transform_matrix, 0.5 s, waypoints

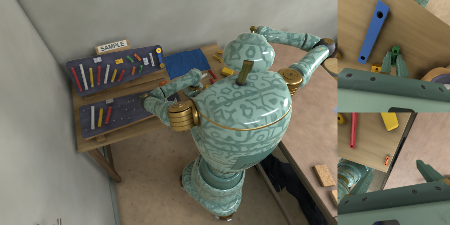R 389 -311 175, 1 1 -100, 56 -83 0, 110. L 379 53 14, 0 0 -100, -21 98 0, 13. Base. Camera -357 405 1120, 53 -14 -84, -32 -94 -5
right matrix: 0.827 0.562 0.010 0.389 0.562 -0.827 0.006 -0.311 0.012 0.000 -1.000 0.175; gripper: 0.110
left matrix: -0.978 -0.211 -0.003 0.379 -0.211 0.978 0.003 0.053 0.002 0.003 -1.000 0.014; gripper: 0.013
base: 0.000 0.000 0.000

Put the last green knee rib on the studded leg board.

left matrix: -0.977 -0.212 -0.002 0.380 -0.212 0.977 0.002 0.060 0.001 0.002 -1.000 0.094; gripper: 0.000
